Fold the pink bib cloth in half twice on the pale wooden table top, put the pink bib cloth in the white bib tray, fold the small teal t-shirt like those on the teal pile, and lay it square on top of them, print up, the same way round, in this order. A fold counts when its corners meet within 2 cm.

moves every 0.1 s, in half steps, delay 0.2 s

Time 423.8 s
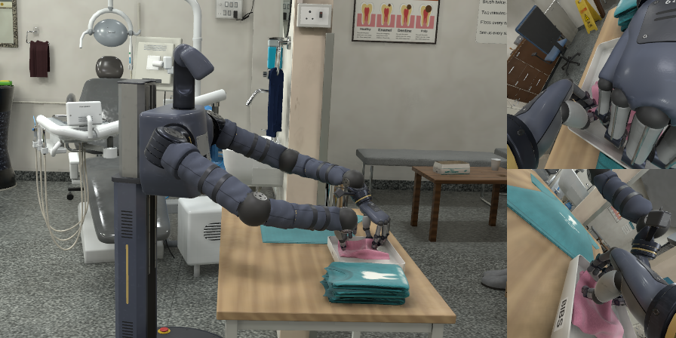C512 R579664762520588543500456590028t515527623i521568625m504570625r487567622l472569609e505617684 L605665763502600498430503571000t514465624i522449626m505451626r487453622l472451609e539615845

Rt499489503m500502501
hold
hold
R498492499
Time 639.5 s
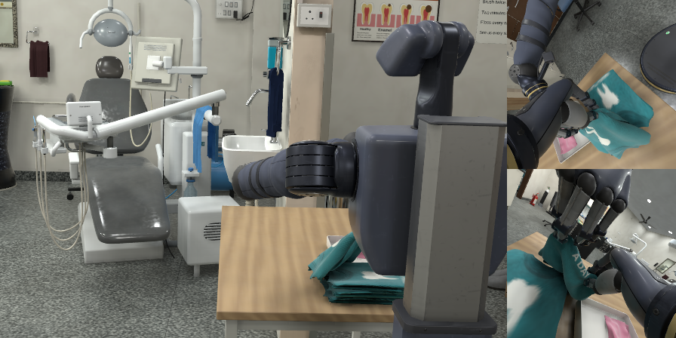C512 R584636698446584504416446508000t517539625i522555627m503551627r488547622l473549609e677607634 L582623674473595513405472510000t513464625i521449626m508447627r487453621l473451610e502588642

hold
hold
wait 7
L500500500501500503500
R503500499 L501500498
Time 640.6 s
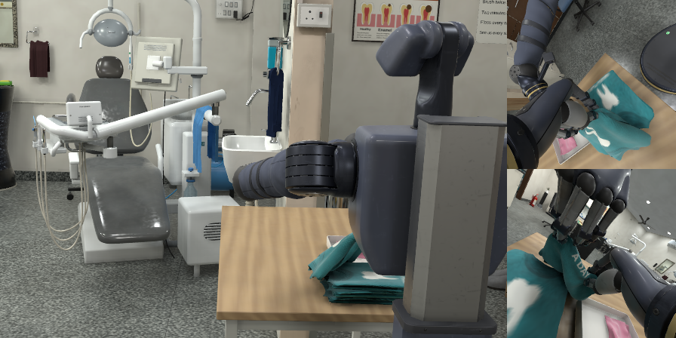C512 R584636698446584504416446508000t517539625i522555627m503551627r488547622l473549609e677607634 L582623674473595513405472510000t513464625i521449626m508447627r487453621l473451610e502588642

R505504498501498503500 L506504496499498502500
R509508495500498504500 L509508493498498504500
R512510492500500504500 L515512489500498506500
R517510490501500507500 L521516487500498506500
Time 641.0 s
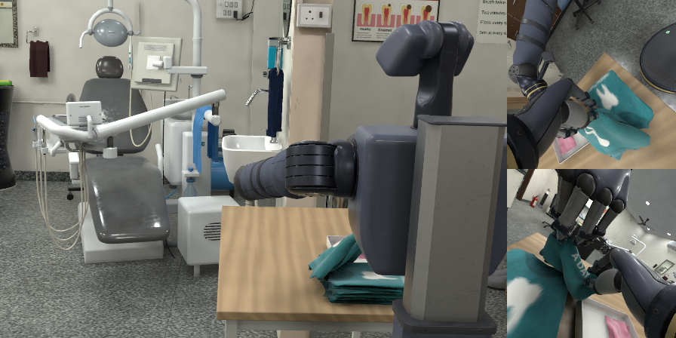C512 R585637697444583503417444507000t517539625i522555627m503551627r488547622l473549609e677608633 L583625673471595512405470509000t513464625i521449626m508447627r487453621l473451610e504588643

R521514487501498509500 L523520486499498508500
R521516487501498509500e511512483 L524522484498498510500
R520516489503498510500 L524520484498498510500
R519516486503498510500 L524520484499496508500
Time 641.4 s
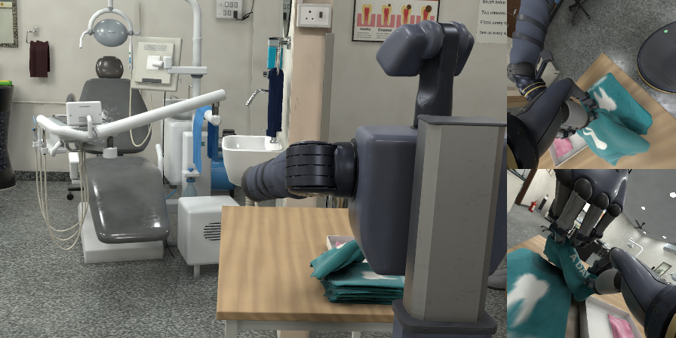C512 R589640695439580504421439506000t517539625i522556627m503551627r488547622l473549609e680612629 L587629670465593511407464508000t513464625i521449626m508447627r487453621l473451610e509589644

R519514486501498509500 L522522483499496508500
R521512487501498509500 L522522483498498510500
R521514487501498509500 L524522484498498510500
R519514486501498509500 L524522484501496509500
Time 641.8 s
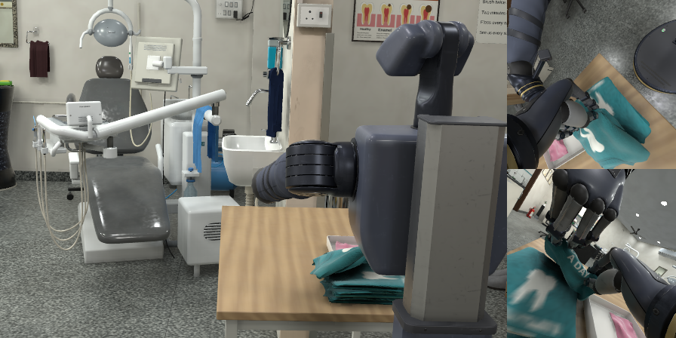C512 R593643692434575504425434505000t517539625i522556627m503551627r488547622l473549609e681615624 L592633666458590509410457506000t513464625i521450626m508447627r487453621l473451610e516591645

R519514486501498507500m502485492 L523520486501496509500
R518512488501500507500 L522522483498498510500
R519512486501500509500 L522522483497498512500
R521512487499500508500 L524522484497498512500
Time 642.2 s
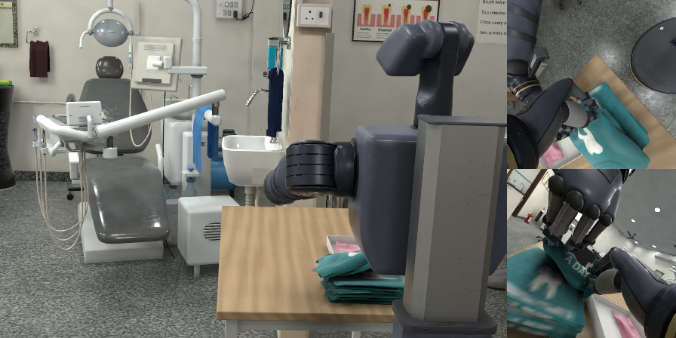C512 R597645689429571504429429503000t517539625i522556627m504552628r488547622l473549609e683618620 L597638663451587507413451505000t513464625i521450626m508447627r487453621l473451610e523592646

R521512487500500506500 L524522484497500512500
R519512486501500507500 L523524486497500512500
R519510486501500509500 L523524486500498511500
R518510488499500508500 L521522485500498511500
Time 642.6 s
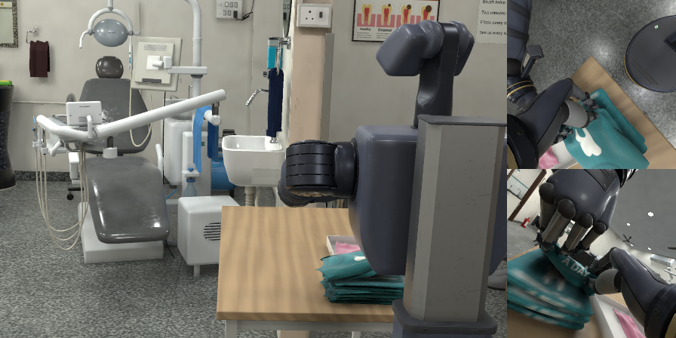C512 R601648686425566505434425503000t517539625i522556627m504552628r488547622l473549609e684621616 L602643659443582505418443505000t513464625i521450626m508447627r487453621l473451610e532593646

R515508489500498506500 L519518486498498510500
R511508489500498504500 L515514489499498508500
R507504492 L511512494500500504500
R506504496499500502500 L506508496499500502500
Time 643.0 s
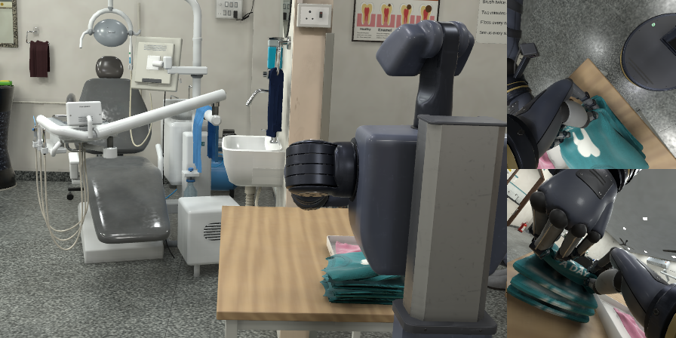C512 R605650683422562504438422503000t517540625i522556627m504552628r488547622l473549609e684623613 L606647656437578503423437504000t513464625i521450626m508447627r487453621l473451610e540594645

hold
hold
hold
hold
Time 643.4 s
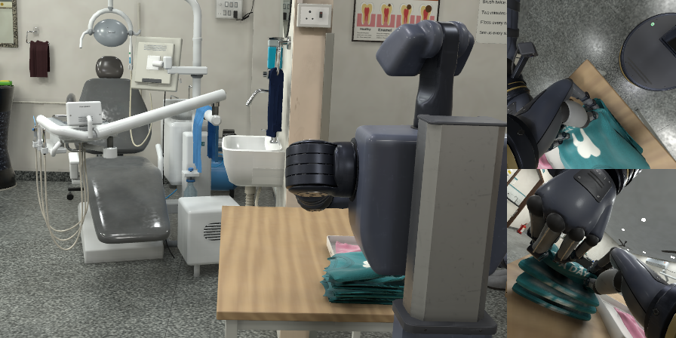C512 R606650683421562504438421503000t517540625i522556627m504552628r488547622l473549609e684623612 L607648656436577503423436504000t513464625i521450626m508447627r487453621l473451610e541595645

hold
L501496498t507463482i497521490
L503494499t505473488i498513494m496508494r500495501l499495500
L502494501t503494497i499496499m497497498r500490500l497484501
L502494501t503509500i500485500m498488499r500481501l499479501
Lt504512500i502484500m499488499r500485500l500487500
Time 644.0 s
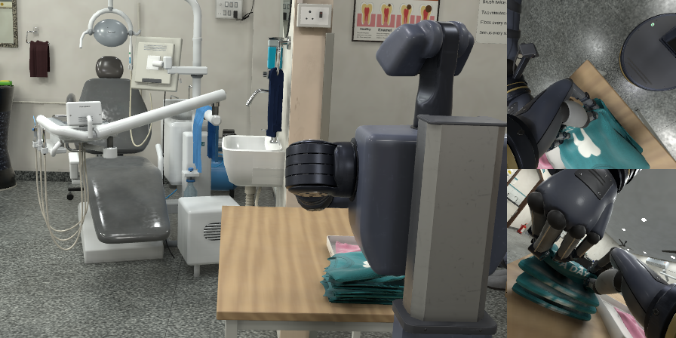C512 R606650683421562504438421503000t517540625i522556627m504552628r488547622l473549609e684623613 L607648656436577503423436504002t511463624i520448626m505445626r487450622l472446610e542594645

L503494499t503513501i501485499m498488499r501488499l501495499
Lt501506500i500494500m498494499r501493499l501497499
L500498500t500501500i500499500m499498500r500497500l501497499
Li500502500m500501500
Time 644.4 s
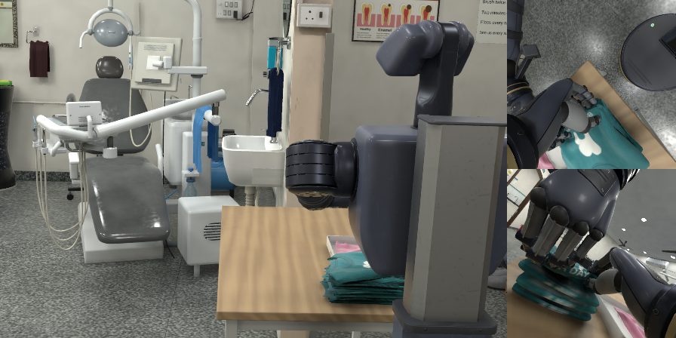C512 R606650683421562504438421503000t517540625i522556627m504552628r488547622l473549609e684623613 L607647656436577503423436504029t516475624i521431625m504431625r488433621l472432610e542594645

hold
Li500501500
hold
L503498499e503490503
L512486496e511472509
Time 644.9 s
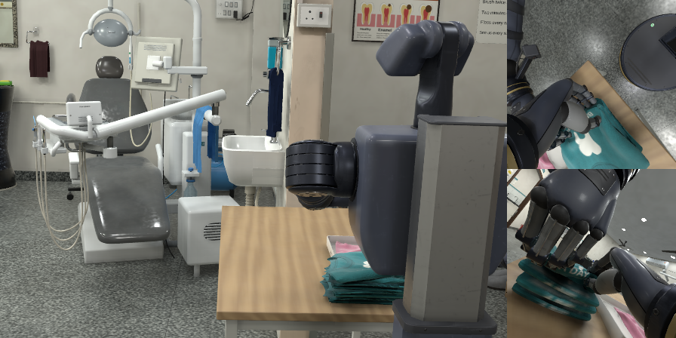C512 R606650683421562504438421503000t517540625i522556627m504552628r488547622l473549609e684623613 L607647656436577503423436504027t515474624i521433625m504432625r487432621l473430609e542594645

L524474495e522464509
L528468494e530472506
L526470493e527480502
L517480496500500500500
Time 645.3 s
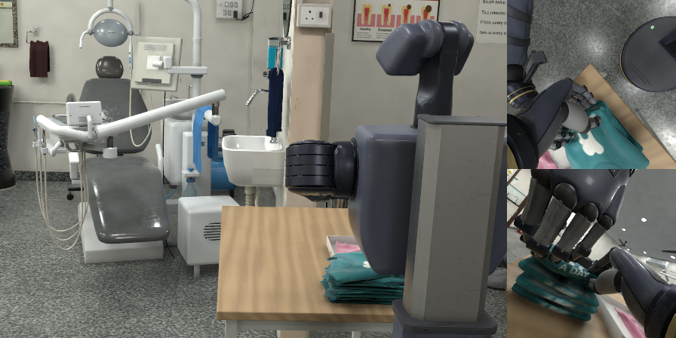C512 R606650683421562504438421503000t517540625i522556627m504552628r488547622l473549609e684623613 L612642655436577503423436504027t515474624i521433625m504432625r487432621l473430609e546588647

hold
hold
hold
L496496498501496498500t500508500i500491500m500492500r500491500l500491500
L494490498500494494500
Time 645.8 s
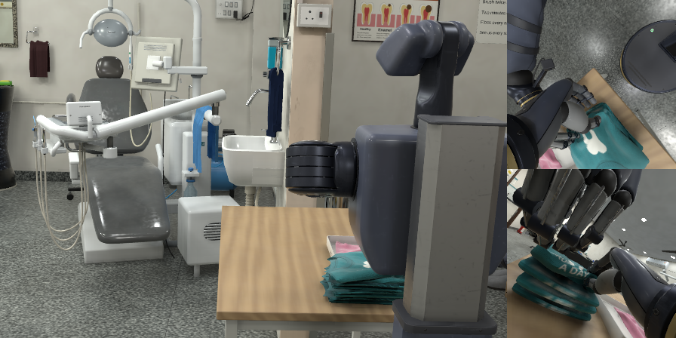C512 R605650683421562504438421503000t517540625i522556627m504552628r488547622l473549609e684623613 L614639654436577503423436504027t515474624i521433625m504432625r487432621l473430609e548586647

L490486498502490490500r500493500e468488509
L484482496501486487500e461478512
L481478494500484483500e449486509
L478476495501480481500
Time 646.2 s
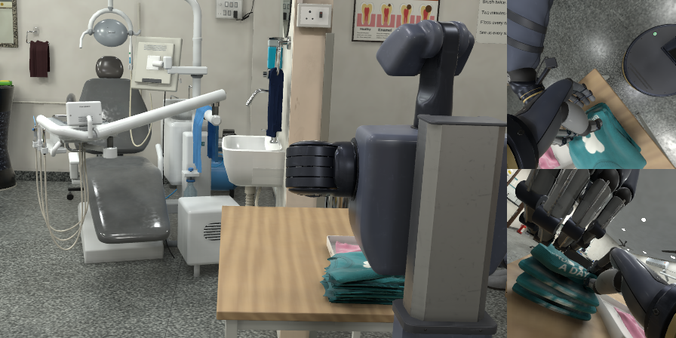C512 R606650683421562504438421503000t517540625i522556627m504552628r488547622l473549609e684623613 L612637654440580500420440499042t515482624i521424625m504425625r487424621l472421609e542584649

L476478497501480481500
L476482497501480481500
L477486499503480482500
L477490499502480484500
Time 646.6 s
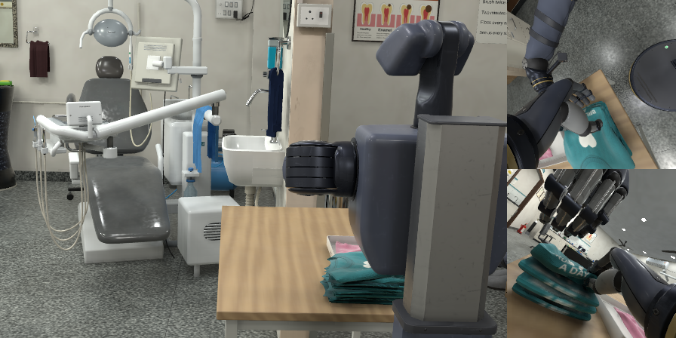C512 R606650683421562504438421503000t517540625i522556627m504552628r488547622l473549609e684623613 L608632653453588494413453486043t515482624i521424625m504424625r487424621l472421609e529584649

L475496498503478486500
L474498500505476487500
L473500502506476490500e458520485
L473502502506474491500e463522485
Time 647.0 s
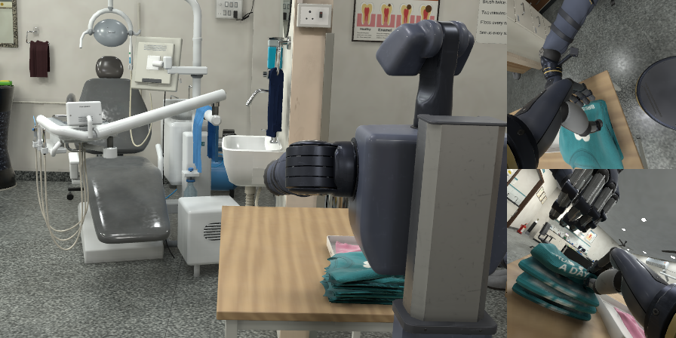C512 R606650683421562504438421503000t517540625i522556627m504552628r488547622l473549609e684623613 L603631652466593490411464470043t515482624i521424625m504424625r487424621l472421609e517587647

L473502502506474491500
L472502504506476491500
L472502506507476492500
L470504505507474492500
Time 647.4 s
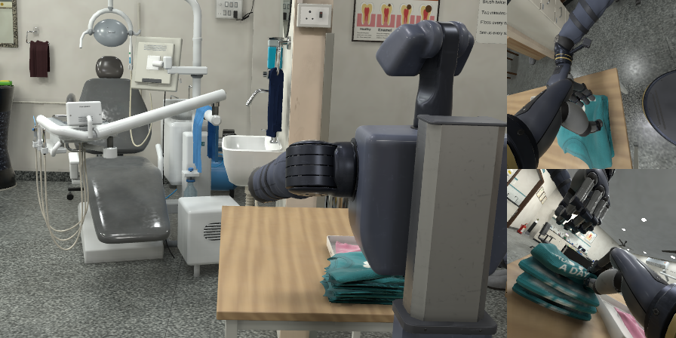C512 R606650683421562504438421503000t517540625i522556627m504552628r488547622l473549609e685623612 L597631653475596488417473452043t515482624i521424625m504424625r487424621l472421609e508591643

L470504505506474491500
L469504507506476491500
L469504507507476492500
L469506507507474492500
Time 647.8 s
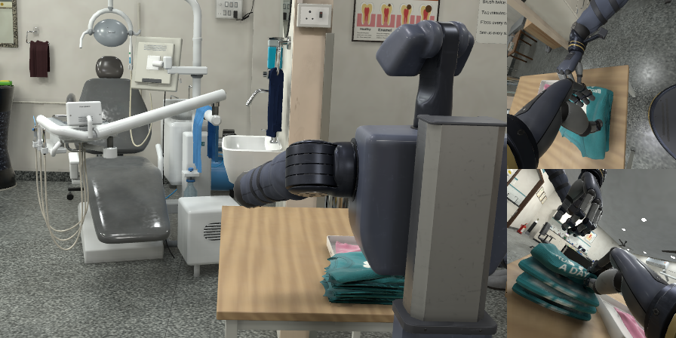C512 R606650683421562504438421503000t517540625i522556627m504552628r488547622l473549609e685623613 L591632654484598490426481435043t515482624i521424625m504424625r487424621l472421609e500593639

L467506508507474492500
L467506508506476491500
L467508508506476491500
L465508507507474494500
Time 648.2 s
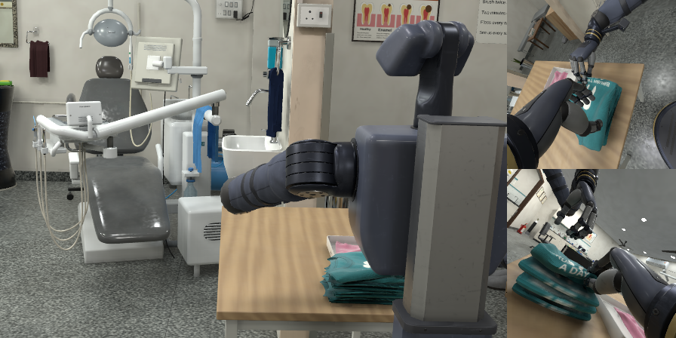C512 R606650683421562504438421503000t517540625i522556627m504552628r488547622l473549609e684623613 L584633656492599493439490421043t515482624i521424625m504424625r487424621l472421609e492596634

L465512507506474496500
L465516507506474496500
L464522509505474498500
L461528510507474499500
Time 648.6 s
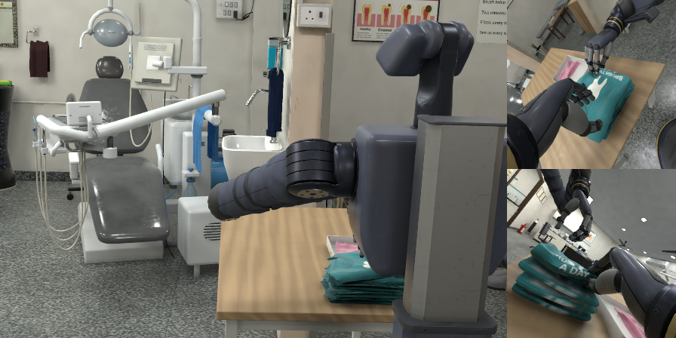C512 R606650683421562504438421503000t517540625i522556627m504552628r488547622l473549609e684623613 L577636658498600496456496410043t515482624i521424625m504424625r487424621l472421609e486599628

L463530511505476498500e479506476
L468526509504478500500e484506481
L475520507504484500500
L485516505503490499500
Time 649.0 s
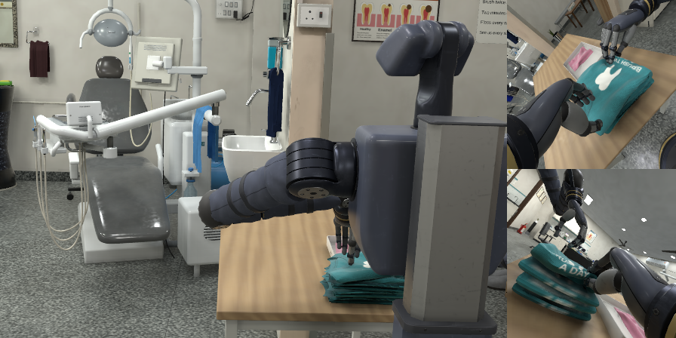C512 R606650683421562504438421503000t517540625i522556627m504552628r488547622l473549609e684623613 L569641661500600501474501404043t515482624i521424625m504424625r487424621l472421609e482601622

L492508503500494500500
hold
hold
hold
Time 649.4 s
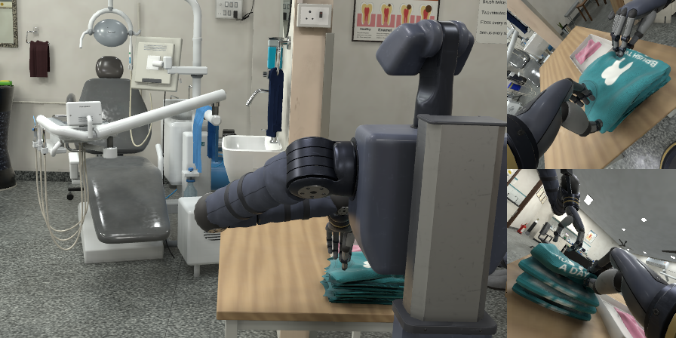C512 R605650683421562504438421503000t517540625i522556627m504552628r488547622l473549609e684623613 L566644662501600502481502402043t515482624i521424625m504424625r487424621l472421609e481602621

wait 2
Re501490503 L500502500e499494497
R500502500e494482504 Le500488494
Re488478504 Le499482491
Re484476502 Le501480492
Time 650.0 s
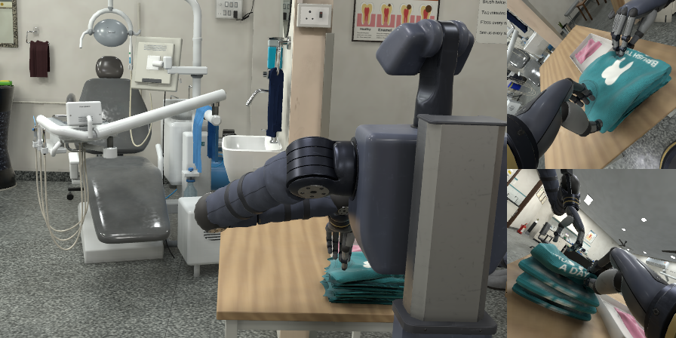C512 R606650683422562504438421503000t517540625i522556627m504552628r488547622l473549609e684621613 L566644662500600502481502402043t515482624i521424625m504424625r487424621l472421609e481601620

R500500500e484474502 Le502480490
Re484476502 L500500500e501480492
Re488480504 L500498500e500484494
R500498500 Le500490496
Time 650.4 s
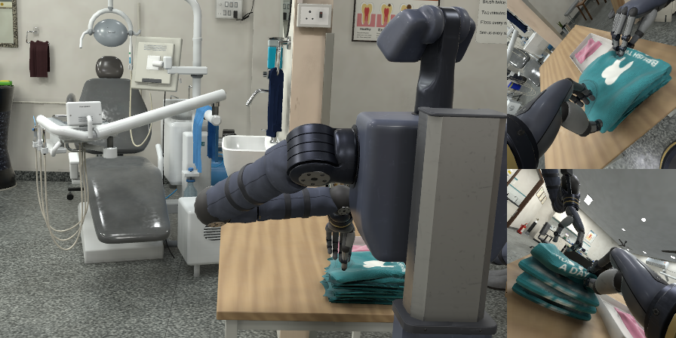C512 R605650683421562504438421503000t517540625i522556627m504552628r488547622l473549609e680615614 L566644662500600502481502402043t515482624i521424625m504424625r487424621l472421609e481596618

hold
hold
R500500500 L500500500
L500510500
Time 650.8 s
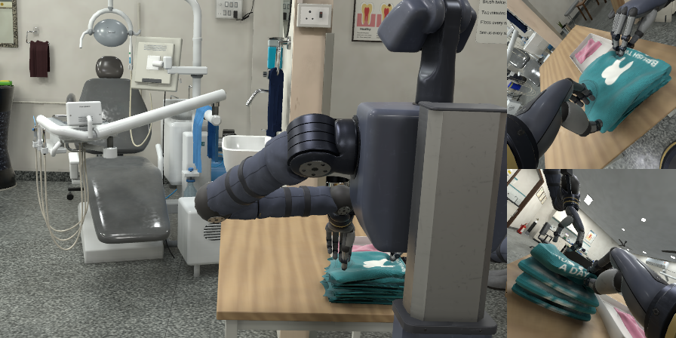C512 R605650683421562504438421503000t517540625i522556627m504552628r488547622l473549609e680614614 L566644662500600502481502402043t515482624i521424625m504424625r487424621l472421609e481595618

L503524499
L503528499
L502528501
L502530501
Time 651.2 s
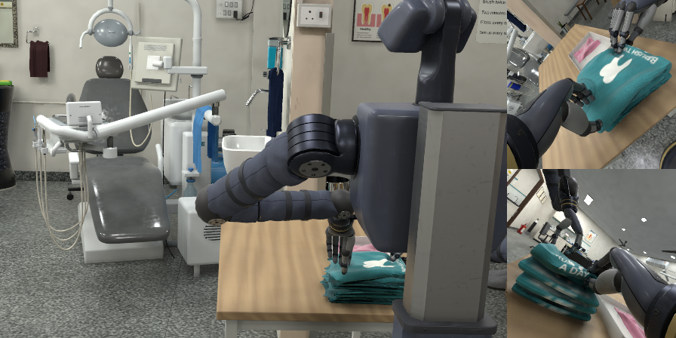C512 R605650683421562504438421503000t517540625i522556627m504552628r488547622l473549609e680614614 L566649661500600502481502402043t515482624i521424625m504424625r487424621l472421609e482597617

L503528499
L501516498
L499514497m501498501
hold
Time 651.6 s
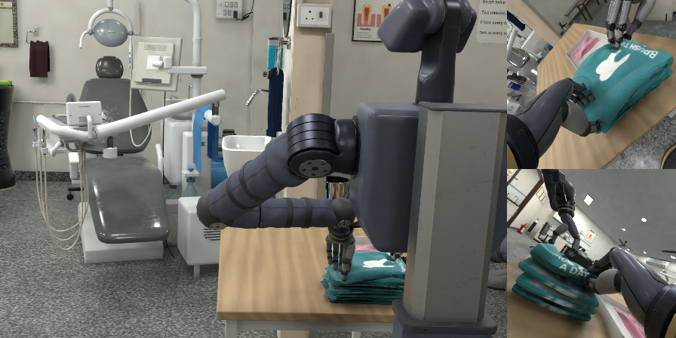C512 R605650683422562504438421503000t517540625i522556627m504552628r488547622l473549609e680614614 L566652662501600503481503402042t515482624i521425625m503425625r487424621l472421609e483599616

Lt500501500
Lm500497501
Li500498500
L499514497500500500500i500497501
L500514496504500500500m500497502
L498514495512500498500i501497501
L498516495517500496500
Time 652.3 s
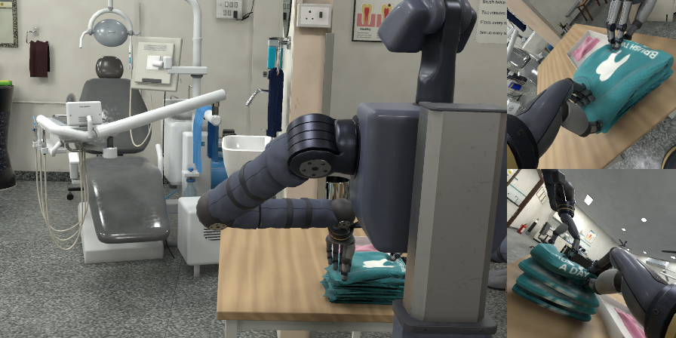C512 R605650683421562504438421503000t517540625i522556627m504552628r488547622l473549609e680614614 L566652662501600505481505402043t515483624i521425625m504425625r487424621l472421609e482599615

L498516495516500498500m501498501
L496518498511500500500t501500501
L497518501504500500500i500501500m500500499
Lt502500502m500501499
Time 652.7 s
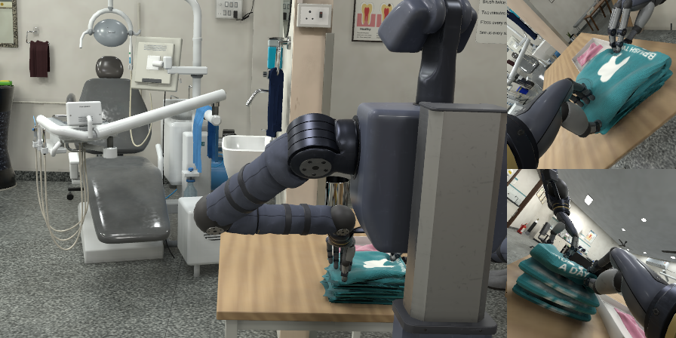C512 R606650683421562504438421503000t517540625i522556627m504552628r488547622l473549609e680614614 L567652661503599515481515403045t514482624i521422626m504422627r487424621l472421609e481601612

Lt502499501m499502499r500502500l500503500
Lt502493499i499503499m500503499r500506500l500506500
Lt502488498i499506499m500504499
Lt502487498m500504499
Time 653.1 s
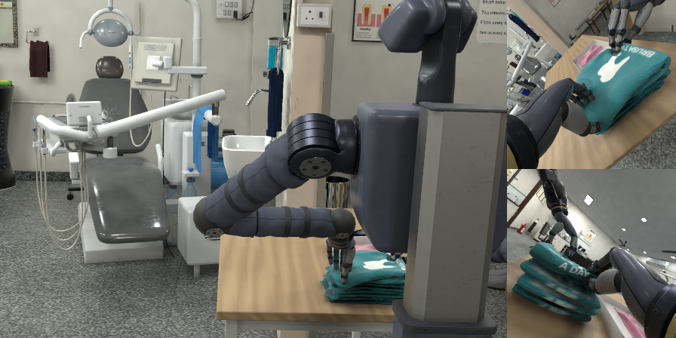C512 R606650683421562504438421503000t517540625i522556627m504552628r488547622l473549609e680614614 L567653661503599516481516403046t514485625i521424626m504424625r487426621l472424609e481602611

Lt502489499
Lt502490499m500502500r500501500l500501500
Lt502493500i500502500r500501500l500502500
Lt501494500i500501500
Lt501493500r500501500
L498510504t502481497i500507499m500504499r500501500
L500508500t504469492i500514497m500508498e501498503
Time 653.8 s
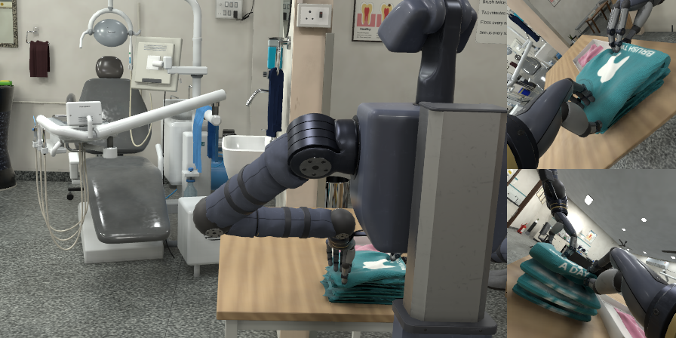C512 R606650683421562504438421503000t517540625i522556627m504552628r488547622l473549609e680614614 L567653661503599516481516403042t514484624i520427625m504427625r487430621l472429609e481602611

Lt505461487i500518495m500510497r500501500l500501500
R499502502 L500506504t505467488i500517495m500510498r500503500l500503500
Li500512497m500508499r500505500l500505500
Lt502488496i500512497m500508499r500506500l500506500
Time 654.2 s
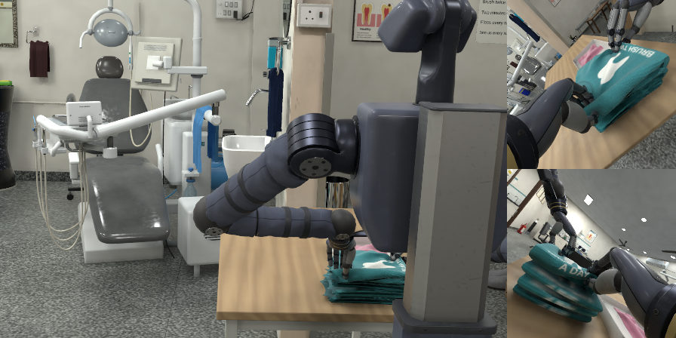C512 R606650683421562504438421503000t517540625i522556627m504552628r488547622l473549609e680614614 L567653661503599517481517403003t517455617i521438623m504435623r487432621l472430609e481601612

Lt502486495i499513497m500508499r500506500l500506500
L498506499t502485493i499515495m500508498r500506500l500505500
Lt502483492i499516495m500509498r500505500l500505500
Li500517494m501509497r500504500
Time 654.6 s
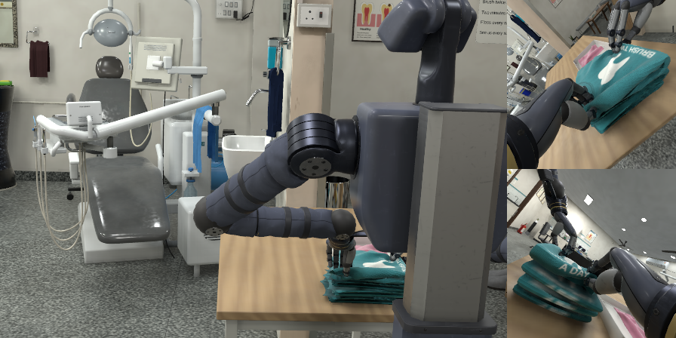C512 R605650683422562504438421503000t517540625i522556627m504552628r488547622l473549609e680614614 L567653661503598517481517403001t517455619i520439624m504439624r487438622l472437609e481601612

Lt502482491r500503500
Lt502481491i500517494m501509497r500503500l500502500
Lm500510497l500502500
Lt502480490i499518493r500503500
Li498519493m500510496l500502500
Lt502479490m501511496r500503499
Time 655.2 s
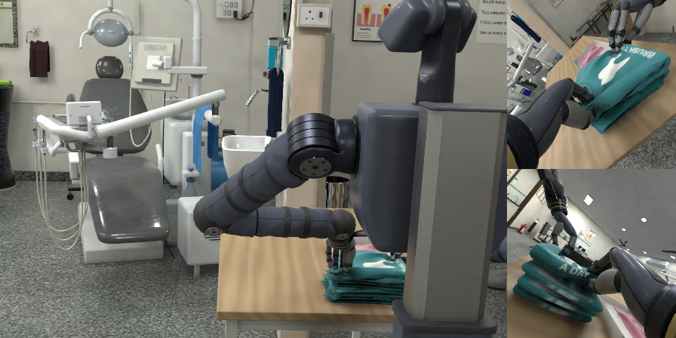C512 R605650683421562504438421503000t517540625i522556627m504552628r488547622l473549609e680614614 L567652661503598517481518403000t517455620i522440625m504440625r487443622l472442609e481601612

Lt502479489
Lt503478489i500520492l501502500
Lm500511496r501503500
hold
Li499521492l500501500
L498506499502500501500t503477488m501512495
L499502497504500500500r500502499
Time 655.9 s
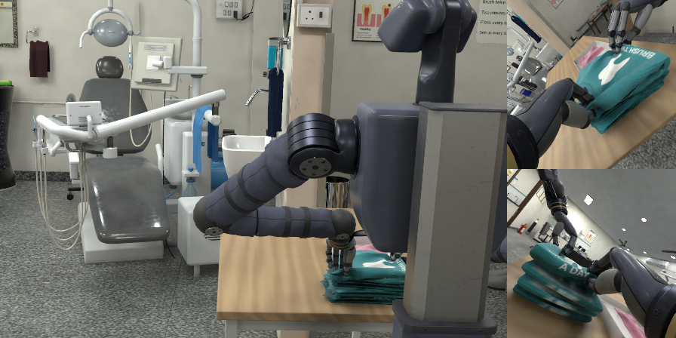C512 R605650683421562504438421503000t517540625i522556627m504552628r488547622l473549609e680614614 L567652661504598517481518403000t517455620i520440625m504441625r488446622l473445609e481601612

L499496497510498497500i501521491l500501500
L499488497516498498500t503476487i501522491
L499482497521498496500r500502500
L501482498524498495500m500512495
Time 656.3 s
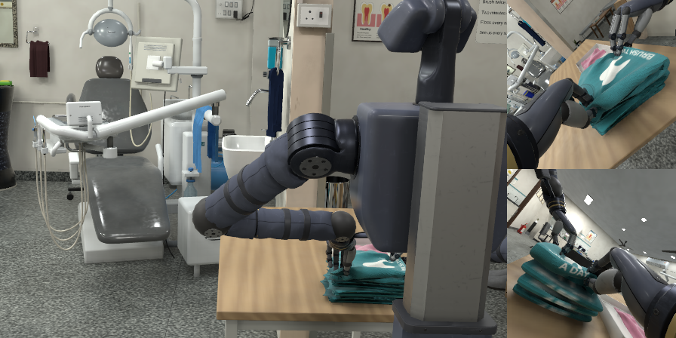C512 R605650683421562504438421503000t517540625i522556627m504552628r488547622l473549609e680614614 L567651661504597525482526405000t517455621i520440626m505442626r488447622l472446609e480602610

L501486498523498496500
L498492499523498496500
L498498499526498495500l500501500e499512482
L500502500528498496500
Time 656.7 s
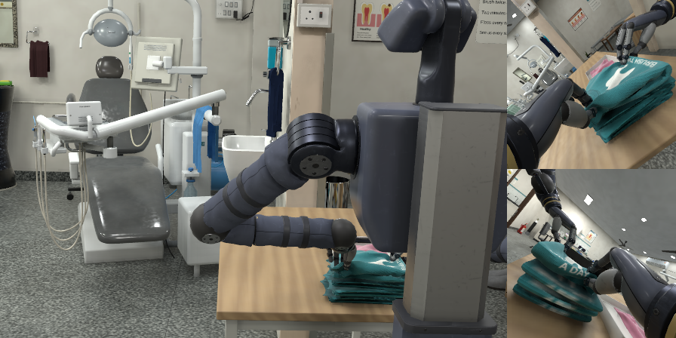C512 R606650683421562504438421503000t517540625i522556627m504552628r488547622l473549609e680614614 L567647661507591542484542411000t515455621i516440626m505443626r488448622l472446609e480605605

L500502500528496496500
L500504500526496495500
L500504500526498495500
L497504501528498496500
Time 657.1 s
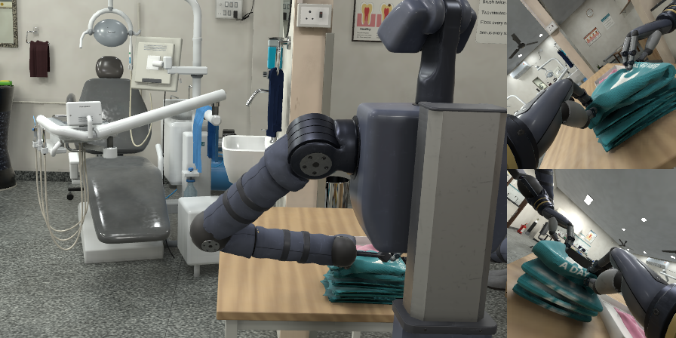C512 R605650683421562504438421503000t517540625i522556627m504552628r488547622l473549609e680614614 L567647662509580560488560421000t515455621i516440626m505443626r488448622l472447609e481609601

L497504501528496496500
L500504500526496495500e515514495
L499508497525496497500
L499510497525496497500
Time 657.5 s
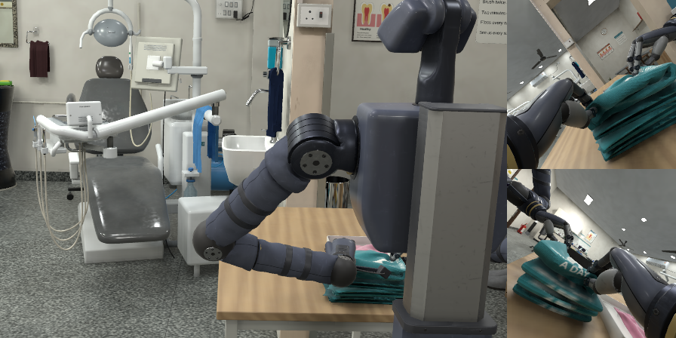C512 R605650683422562504438421503000t517540625i522556627m504552628r488547622l473549609e680614614 L567648662510566575491575435000t515455620i516440626m505443626r488448622l472447609e483612598

L499518491523496496500t504476487m500512494
L499520487520494498500
L500516485515494500500
L500510483507496499500
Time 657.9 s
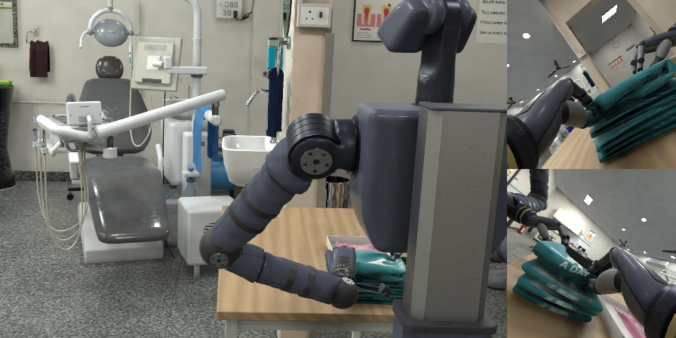C512 R605650683422562504438421503000t517540625i522556627m504552628r488547622l473549609e680614614 L566650661508551585495586449000t515455620i516440626m504443626r488448622l472447609e487616596

L500506485503496499500i504523491
L499504487500496500500
L498502488499496502500t503476487r500501500
L499500491t501475487m501513494l500501500
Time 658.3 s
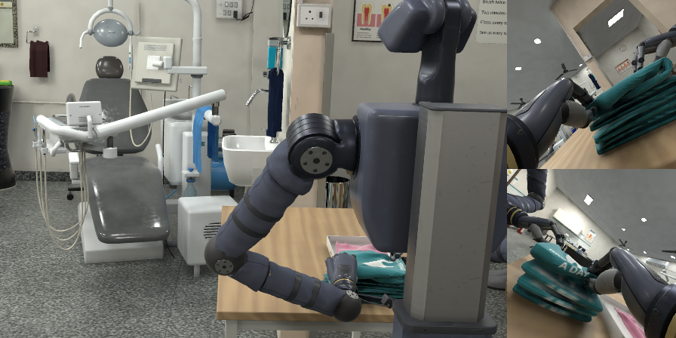C512 R605650683422562504438421503000t517540625i522556627m504552628r488547622l473549609e680614614 L566652658506548587497588452000t519455621i526441626m504442626r488448622l472447609e489618593

L500500494i491520492
Lt500476487r500501500
Lt501475487i491521491
Lt502476487i494523490
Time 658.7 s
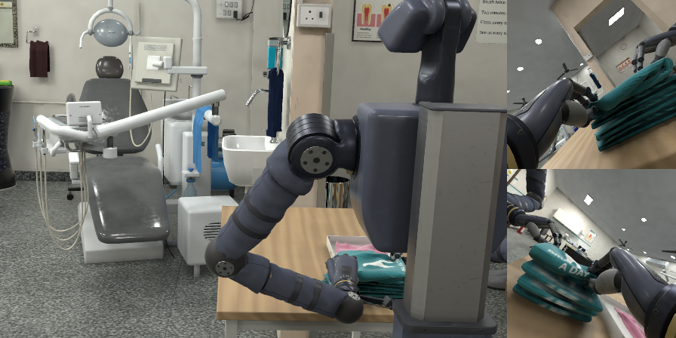C512 R605650683421562504438421503000t517540625i522556627m504552628r488547622l473549609e680614614 L566652656504548587497588452000t518453621i525441627m504447625r488449622l472448609e489619593

Lr500501500l500501500
Lt502476486m501510495
Li489521491
Lt501475486
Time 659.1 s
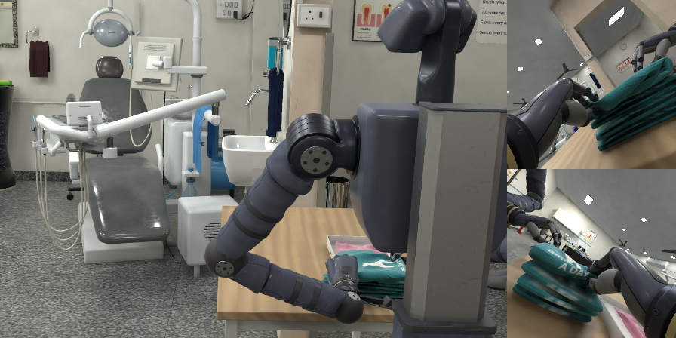C512 R605650683421562504438421503000t517540625i522556627m504552628r488547622l473549609e680614614 L566652656504548587497588452000t519453621i531443626m505446625r488451622l472449609e489619593

hold
Lt500477488i488518492m500509496
L500498500t499490495i489511495m499502498r499494500l499494501
Lt498510502i493501498m499493500r500487500l499487501
L500496500t498520503i499496498m500488500r500481501l500484500
L500496500t498522504i499495499m501488501r500488500l501489499
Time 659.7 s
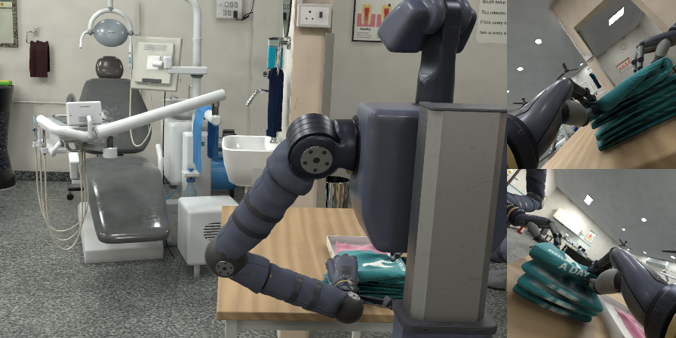C512 R605650683421562504438421503000t517540625i522556627m504552628r488547622l473549609e680614614 L566651656504548587497588452000t517453621i522439627m504446625r487448622l472446610e489619593

L500496500t498517503i499493500m501490501l501494499
L500498500i499495500m500497501r500500499
Lt499510501i500499500
Li500501500m500502500
